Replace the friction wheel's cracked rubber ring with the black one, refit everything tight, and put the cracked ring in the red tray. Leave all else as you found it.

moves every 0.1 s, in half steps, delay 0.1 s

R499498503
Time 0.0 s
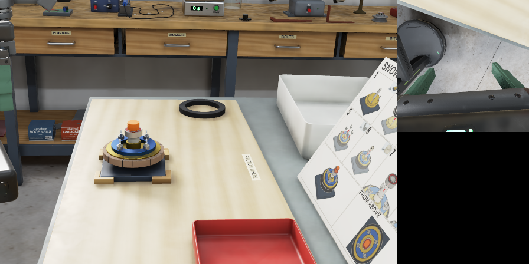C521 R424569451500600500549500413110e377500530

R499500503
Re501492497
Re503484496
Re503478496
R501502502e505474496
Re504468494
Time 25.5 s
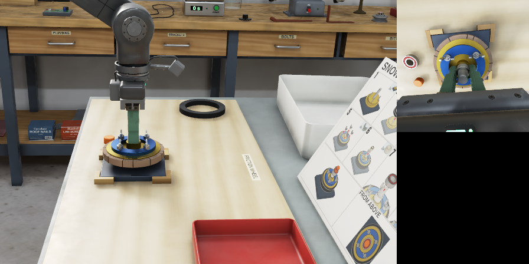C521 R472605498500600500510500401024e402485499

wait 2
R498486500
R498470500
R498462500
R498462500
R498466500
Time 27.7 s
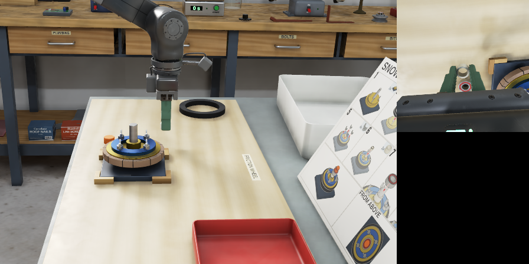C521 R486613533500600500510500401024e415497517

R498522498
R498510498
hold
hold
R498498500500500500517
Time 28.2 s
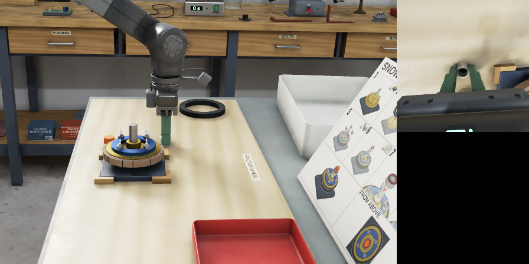C521 R486620533500600500510500401024e418500519

hold
hold
hold
hold
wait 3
R498488498
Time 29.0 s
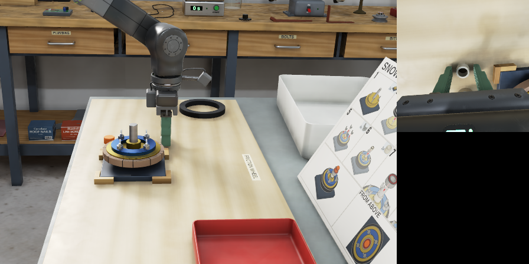C521 R486620533500600500510500401041e418500519

R498478498
R498476500
R498474500
R498456500
R498434498500502500500
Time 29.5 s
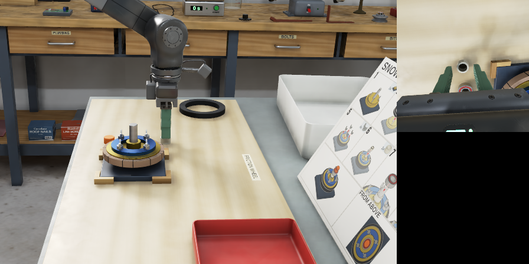C521 R486615533500600500510500401041e416498518

R492414490500516500500
R484408480500534500479
R474426466500560500500
R469452455500584500500
R464476448500594500500
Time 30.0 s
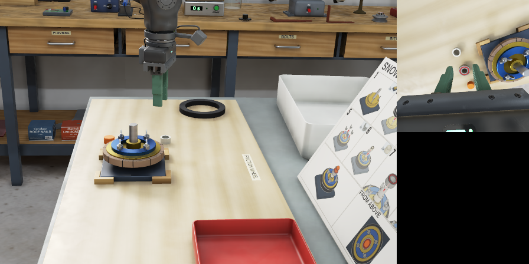C521 R482594528500600500476500403026e405489511

R462488449500594500500
R462496449500596500500
R463498450500596500500
R463498450500596500500
R462500449500594502500
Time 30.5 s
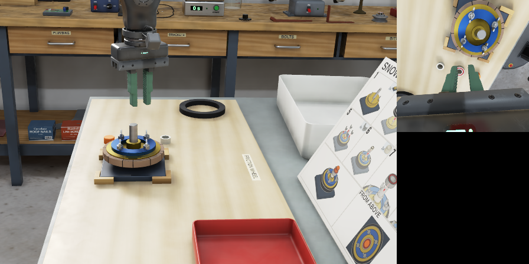C521 R472592514500600500409500459020e396483504

R461508451500592500500
R467520454500586500500
R477538471500556500500
R492548490500522500500
R498534500
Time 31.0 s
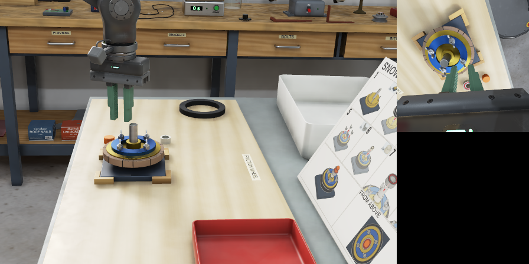C521 R464598504500600500404500527020e392481499

hold
hold
hold
R498516498
R498532498500502500500
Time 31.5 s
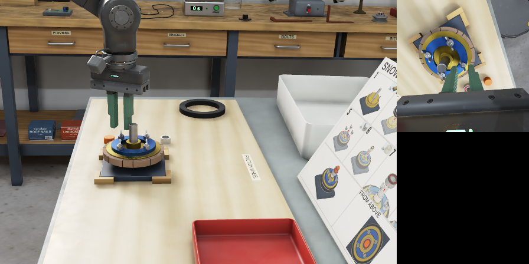C521 R465601504500600500404500527020e394482500

R498530500
R498516500
hold
hold
R498500500500500500480
hold
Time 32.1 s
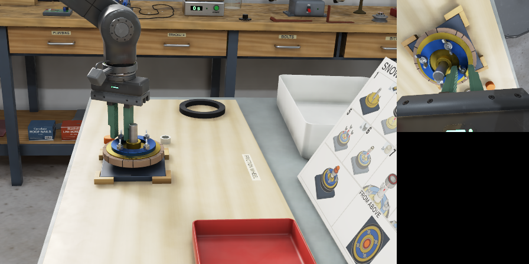C521 R465607503500600500404500528020e398484501

hold
R498498500
hold
hold
R498498500500492500500
R498498500500456500500
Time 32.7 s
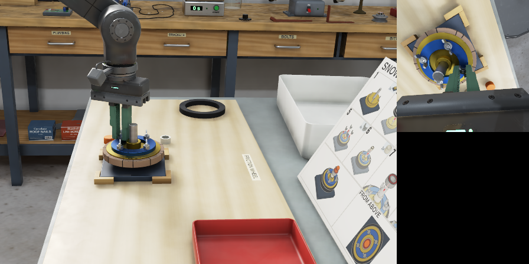C521 R464607504500600500404500528011e398484501

R498498500500418498500
R498498500500400498500
R498498500500396500500
R498498500500396500500
R498498500500396500500
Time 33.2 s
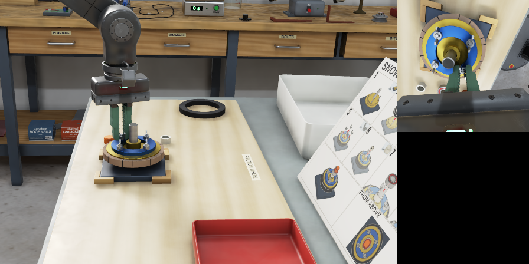C521 R465607504500600500409500459011e398484501

R498498500500396500500
R498498500500396500500
R498498500500396500500
R498498500500396500500
R498498500500396500500
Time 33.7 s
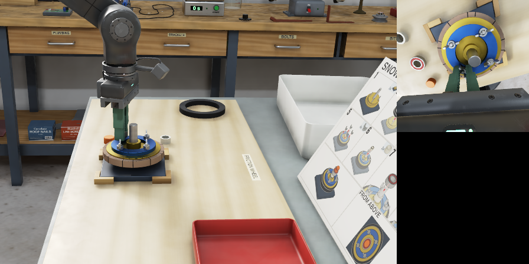C521 R465607504500600500494500400011e398484501

R498498500500396500500
R498498500500396500500
R498498500500396500500
R498498500500396500500
R498498500500396500500
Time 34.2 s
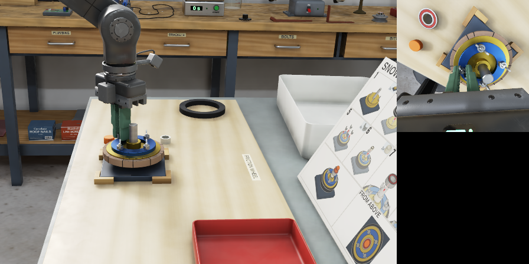C521 R465607504500600500580500439011e398484501

R498498500500396500500
R498498500500396500500
R498498498500396500500
R498496498500396500500
R498496498500396500500
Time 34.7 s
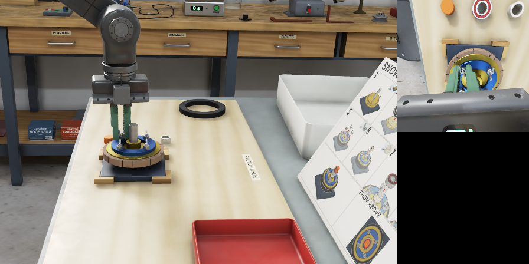C521 R464607504500600500595500533011e398484501

R498496500500396500500
R498496500500396500500
R498496500500396500500
R498496500500396500500
R498496498500404500510
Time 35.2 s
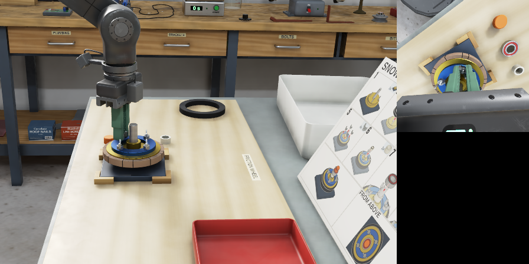C521 R464607504500600500535500594011e398484501

R498496500500440500509
hold
hold
R498498500500500500500
hold
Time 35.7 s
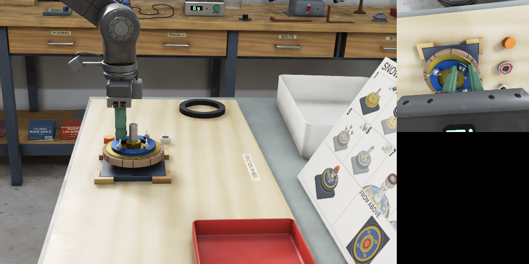C521 R465606504500600500489500599020e397483501

R498496498
R498480498500508500500
R498466500500522500500
R498472500500554500500
R498490500500586500500
R498498500500600500500
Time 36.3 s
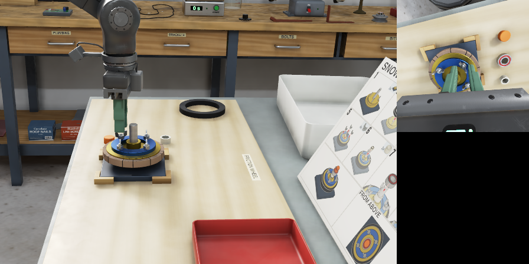C521 R464601503500600500510500600020e394482500

R498500500500602500500
R498498500500604500500
R498498500500604500500
R500498500500602500500
R500500500500602500500
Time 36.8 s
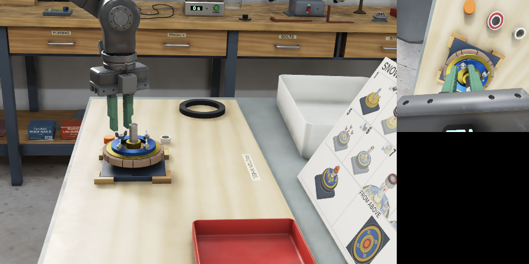C521 R464601503500600500582500557020e394482500

R498500500500604500500
R498498500500604500500
R498498500500604500500
R498500500500602500500
R498500500500602500500
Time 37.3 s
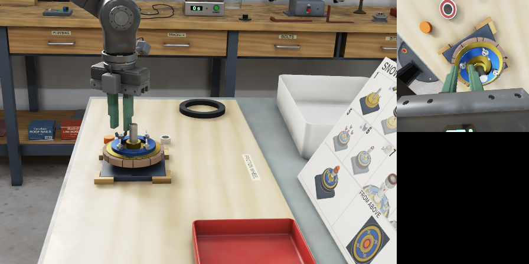C521 R465601504500600500593500464020e394482500

R498498500500604500500
R498498500500604500500
R498498500500602500500
R498500500500602500500
R498500500500604500500
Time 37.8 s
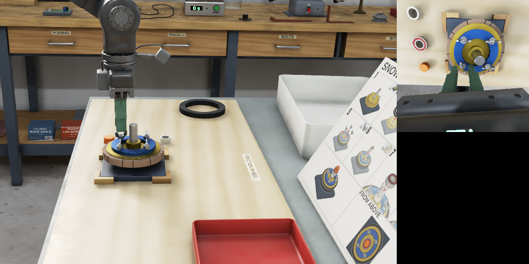C521 R464601504500600500513500401020e394482500

R498498500500604500500
R498498500500604498500
R498498500500602498500
R498498500500602500500
R500498500500604500500
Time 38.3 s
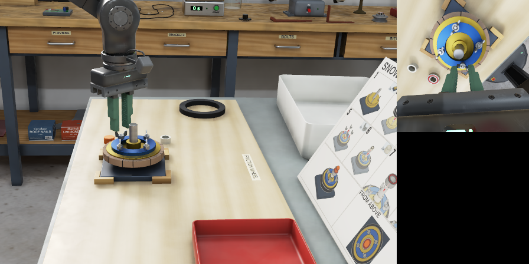C521 R464601504500600500425500434020e394482500

R500500500500604500500
R498500500500602500500
R498500498500602500500
R498498498500604500500
R498498500500604500500
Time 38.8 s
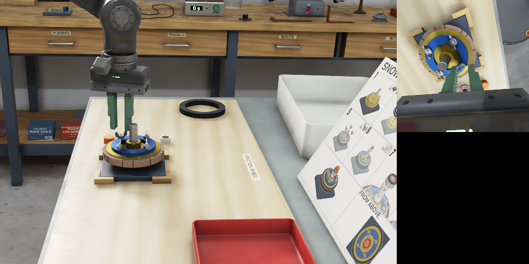C521 R465601504500600500403500525020e395482500

R498498500500604498500
R498500500500596498500
R498500500500560500500
hold
R498498500
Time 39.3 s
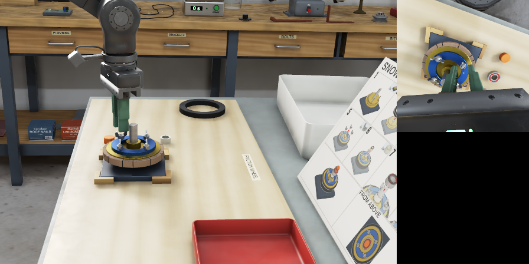C521 R465601503500600500455500589020e395482500

hold
R498500500
R498514500
R498526500
R498524500
R498514500
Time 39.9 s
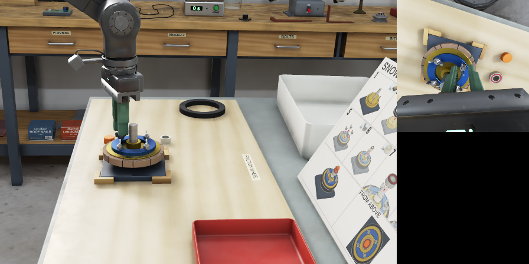C521 R464604504500600500455500589020e396483500

hold
hold
R498500500500500500480
hold
hold
hold
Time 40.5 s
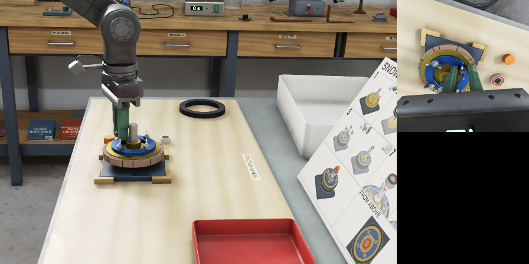C521 R464606504500600500455500589019e398484501

R498498500500494500500
R498498500500456500500
R498498500500416500500
R498498500500400500500
R498498500500396500500
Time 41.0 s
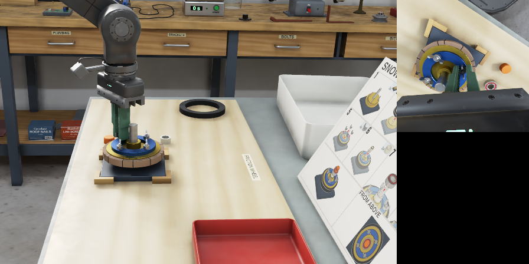C521 R464606504500600500429500570012e398484501

R498498500500396500500
R498498500500396500500
R498498500500396500500
R498498500500396500500
R498498500500394500500
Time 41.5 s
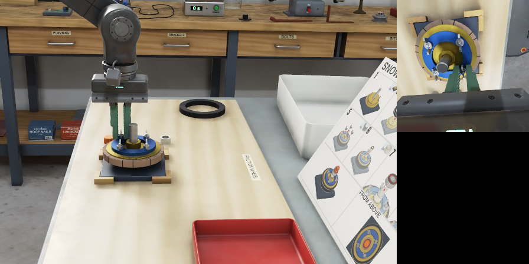C521 R465606504500600500402500480012e398484501

R498498500502394500500
R498498500502396500500
R498498500500396500500
R498498500500396500500
R498498500500396500500
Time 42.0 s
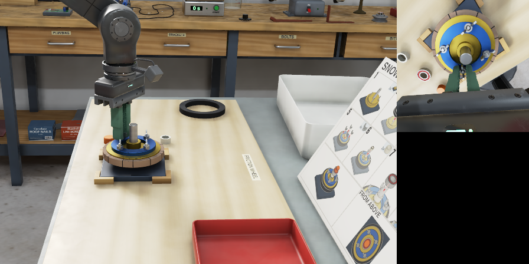C521 R465606504500600500463500407012e398484501

R498498500500396500500
R498498500500394500500
R498498500500394500500
R498498500500396500500
R498498500500396500500
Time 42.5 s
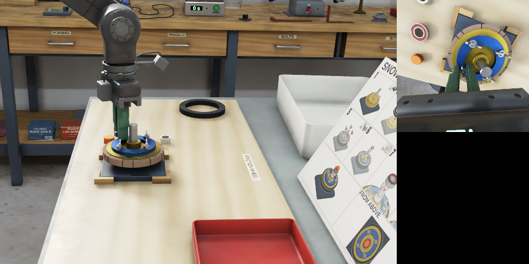C521 R465606504500600500557500418012e398484501

R498498500500396500500
R498498500500396500500
R498498500500396500500
R498498500500394500500
R498498500500394500500
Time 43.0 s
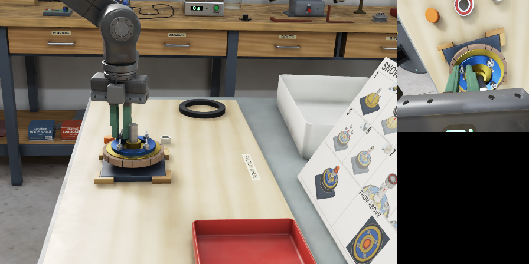C521 R465606504500600500600500502012e398484501

R498498500500396500500
R498498500500396500500
R498498500500396500500
R498498500500396500500
R498498500500396500500
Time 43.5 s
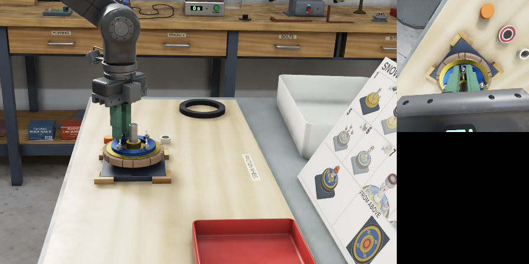C521 R464606504500600500553500585012e397484501

R498498500500402500510
R498498500500438500508
hold
hold
R498498500500500500500
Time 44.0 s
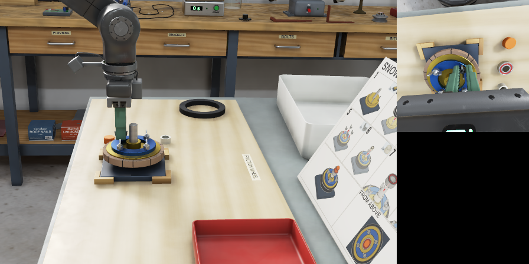C521 R464606504500600500489500599012e397483501

hold
R498494500500502500500
R498478500500508500500
R498464500500520500500
R498474498500554500500
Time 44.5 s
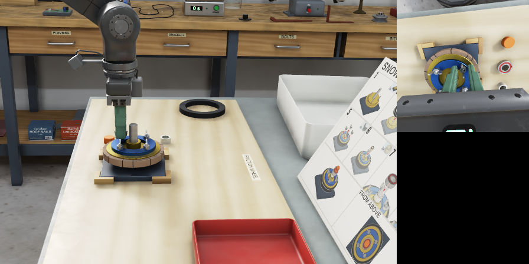C521 R464604504500600500491500600020e396483501

R498490498500586500500
R500498500500600500500
R498498500500602500500
R498500500500604500500
R498500500500604500500
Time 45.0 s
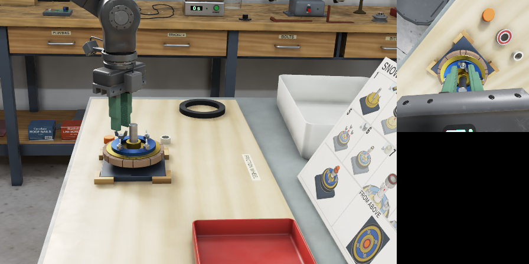C521 R464601504500600500562500579020e394482500

R498500500500604500500
R498498500500602500500
R498498500500602500500
R498498500500604500500
R498498500500604500500
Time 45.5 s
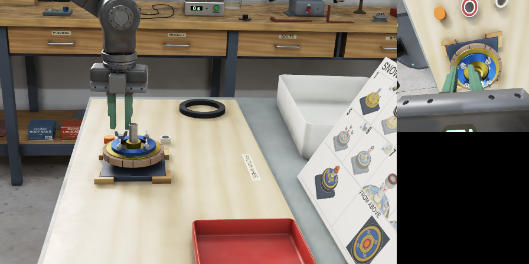C521 R464601504500600500600500493020e394482500

R498500500500604500500
R500500500500602500500
R500498500500602500500
R498498500500604500500
R498498500500604500500
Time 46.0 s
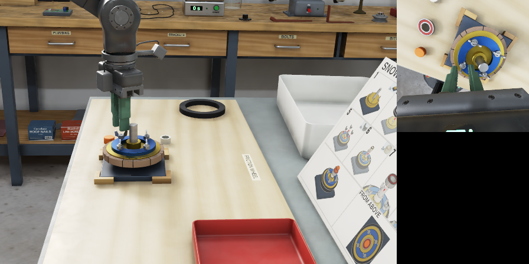C521 R465601504500600500550500413020e394482500

R498500500500602500500
R498500500500602500500
R498500500500604500500
R498498500500604500500
R498498500500604500500
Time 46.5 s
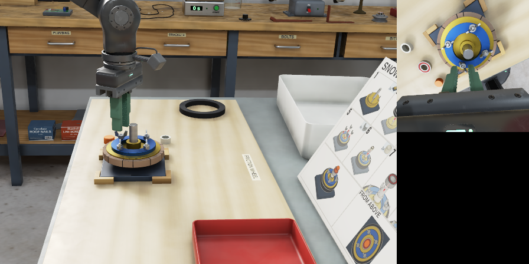C521 R464601504500600500465500406020e394482500

R498498500500602500500
R498498500500602500500
R498500500500604498500
R498500498500604498500
R498498500500602500500
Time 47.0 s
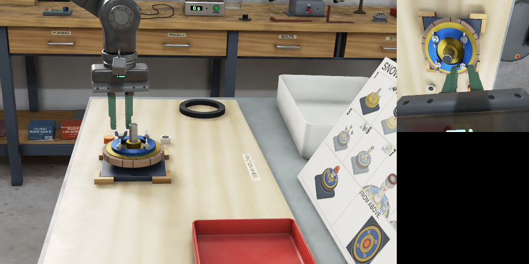C521 R464601504500600500403500477020e394482500

R498498500500602500500
R498498500500604500500
R498498500500604500500
R500500500500596500500
R498500500500560500500
